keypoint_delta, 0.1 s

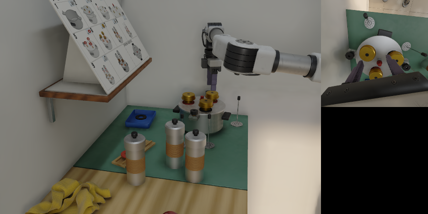R 210 445 1314, 1 100 0, 7 0 -100, 65. Base. Camera 633, 0 38 92, 100 1 0

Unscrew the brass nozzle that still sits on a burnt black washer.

R490500473538500498460500501
